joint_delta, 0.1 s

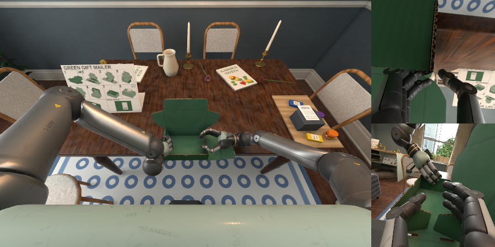R joints 39 43 -79 70 -23 64 101, 466 -89 849, -5 100 0, 96 5 26, 33, tips 0 -24 144, 23 28 146, 0 27 146, -23 28 146. L joints 78 21 -130 118 -59 -80 97, 477 122 832, 78 0 -63, -1 100 -1, 23, tips 0 19 145, 23 -27 147, 0 -22 147, -23 -10 143. Torso joints 779. Base. Head 0 55. Camera 124 1 1498, 57 0 -82, 0 -100 0

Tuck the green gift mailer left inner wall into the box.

R497494496486504509493504t500495501i500499500m500500500r500499500 L502493496496503510499485t500500499i500501500m500509498r500466507 T499 B500500500 E500500
